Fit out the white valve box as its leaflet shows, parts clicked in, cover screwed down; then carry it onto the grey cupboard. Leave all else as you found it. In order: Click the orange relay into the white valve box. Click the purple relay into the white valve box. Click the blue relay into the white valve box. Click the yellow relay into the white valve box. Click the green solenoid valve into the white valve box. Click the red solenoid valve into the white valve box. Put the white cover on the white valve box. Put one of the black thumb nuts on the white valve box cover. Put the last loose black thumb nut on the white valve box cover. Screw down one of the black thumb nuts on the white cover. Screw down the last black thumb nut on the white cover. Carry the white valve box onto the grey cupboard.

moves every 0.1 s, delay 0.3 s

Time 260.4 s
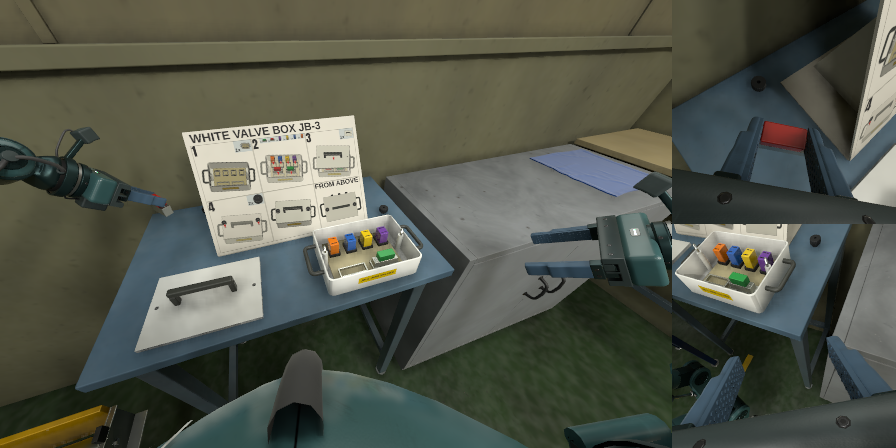C541 R589578317440565547561500579080e633537217 L400580358534572560587500451039e373554252 E493541

L554499484500488499500
L554499485500488499500
L554500487500488499500
L554500488500489499500e520507538
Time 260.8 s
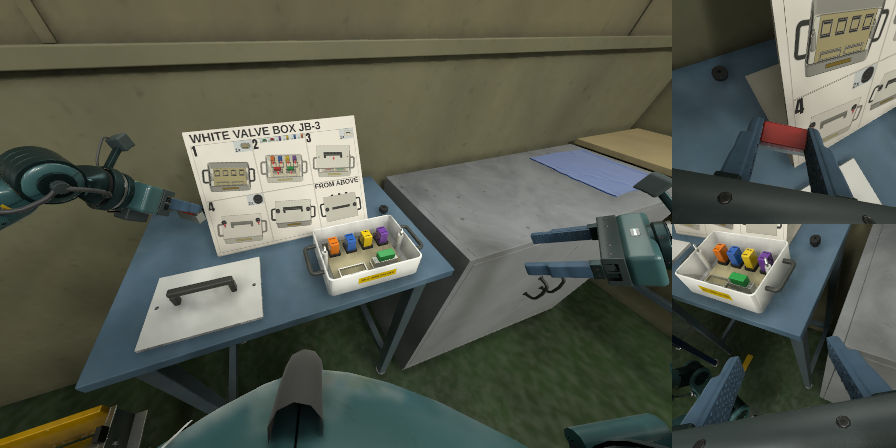C541 R589578317440565547561500579080e633537217 L423579350523572566595500467039e372553249 E493541

L554501488500489500500e526506544
L554501488500489500500
L555501489499489499500
L555501489499489499500
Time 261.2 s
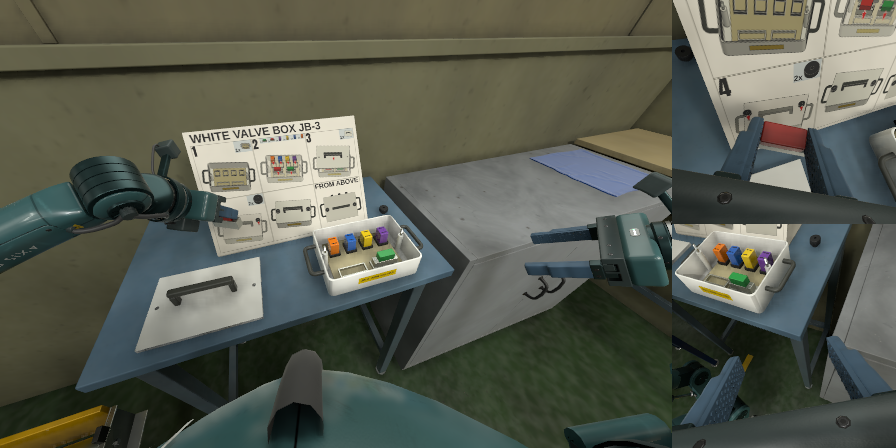C541 R589578317440565547561500579080e633537217 L448579344510572569599500485039e381557266 E493541

L555501489500489500500e553503546
L555500489500489500500e556488543
L555500489500489499500e558475538
L555500489500489499500e559466532
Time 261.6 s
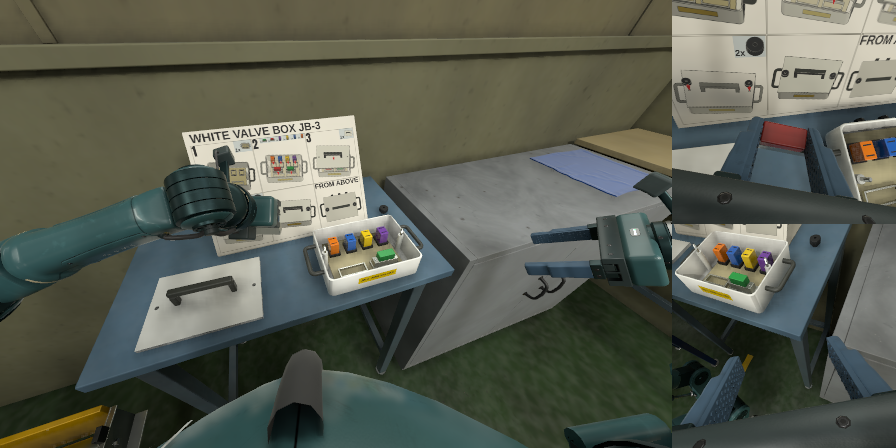C541 R589578317440565547561500579080e633537217 L468580339501573569600499499039e394559282 E493541

Re500500500 L555500489500489500500e564463526
L554501489500489500500e566464519
L550504490500490499500e563467509
Re500500501 L543508491500492499500e556471502
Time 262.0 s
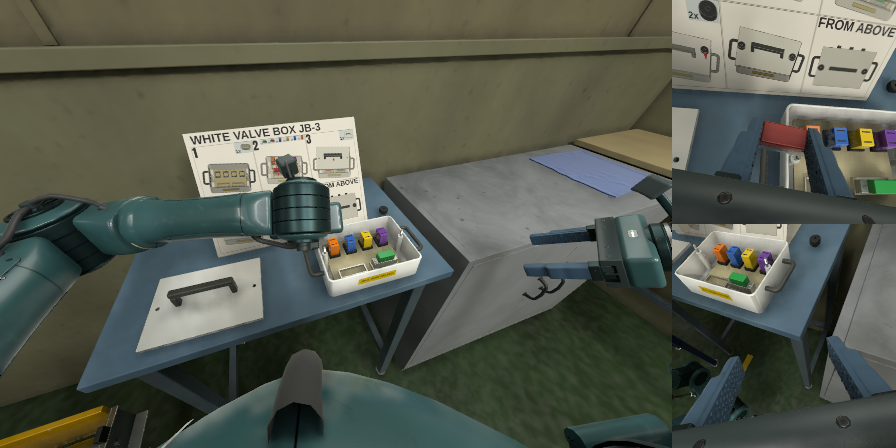C541 R589579317440565547561500579080e633538217 L492581335490572568599499516039e419552299 E493541

L527517494500495499500e536481499
L511522498e517491499
L501518500e503500500
L500507500
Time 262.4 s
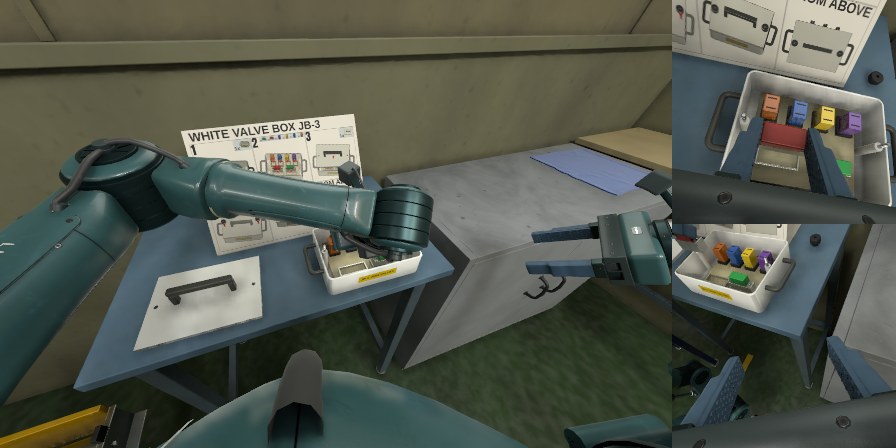C541 R589578317440565547561500579080e633538217 L511582331480572566596499529039e445537304 E493541

L500501500
hold
hold
hold
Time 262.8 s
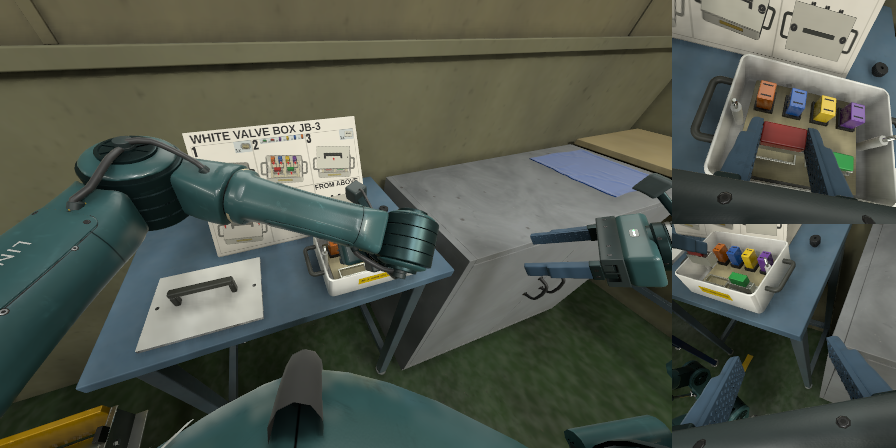C541 R589579317440565547561500579080e633537217 L512589331481573566595498530039e449535304 E493541

L500507499
L501516498499500501500
L501522498
L501522499
L500519499
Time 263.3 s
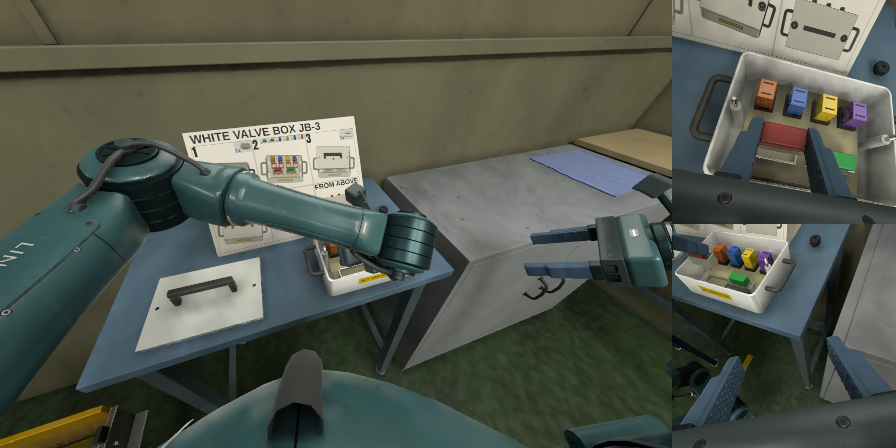C541 R589579317440565547561500579080e633537217 L512592331480573566595499530039e450537304 E493541

L500513499
L500510500
L500509500
L500509500
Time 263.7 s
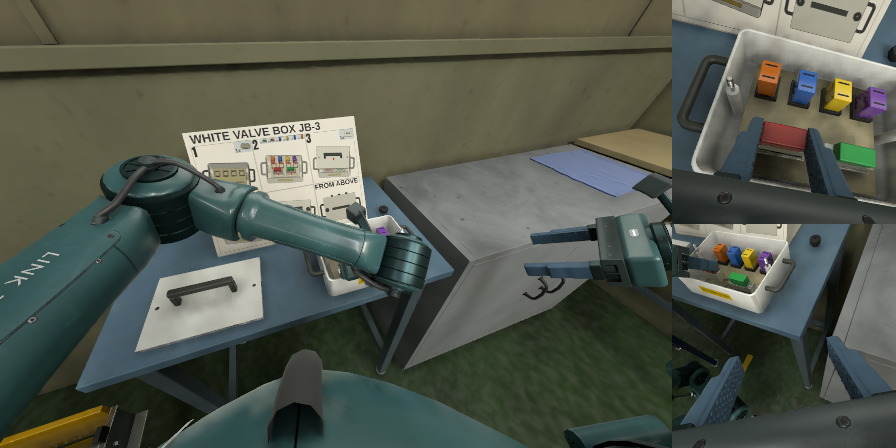C541 R589579317440565547561500579080e633537217 L513600330480573565595499530039e451541304 E493541

L500510499
L500513499
L500515499499501500500
hold
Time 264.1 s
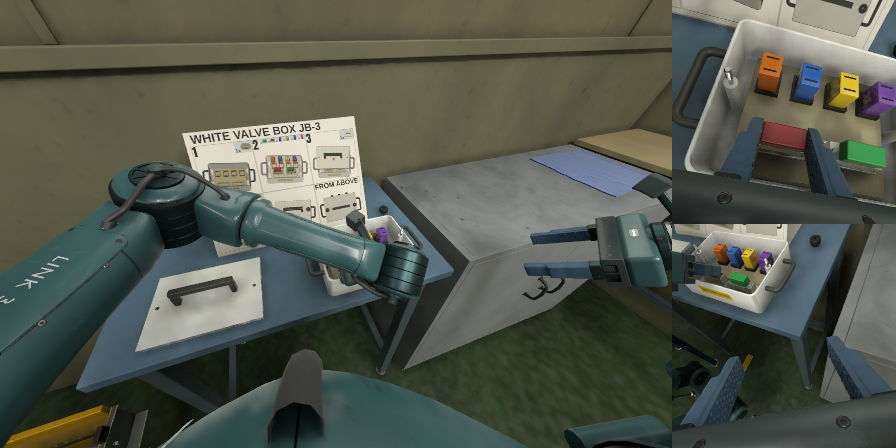C541 R589578317440565547561500579080e633537217 L513603331480572566595499530039e451543304 E493541

L500511499
hold
hold
R491497508501494501504 L500505499
